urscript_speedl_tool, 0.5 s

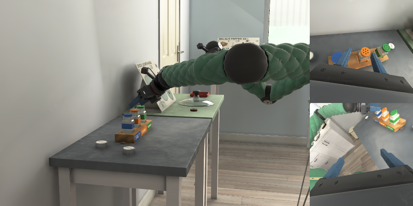R 252 182 1936, -26 49 -83, -79 39 48, 110. L -75 288 1654, -63 59 50, 62 0 78, 58. Camera 1188, 0 17 99, 100 1 0

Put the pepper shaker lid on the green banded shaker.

speedl(in_tool([-0.001, 0.000, -0.002, 0.00, 0.00, 0.00]), a=5) # right
rq_move(0) # right
speedl(in_tool([-0.081, -0.172, -0.127, 0.45, -0.03, -0.33]), a=5) # left
rq_move(102) # left
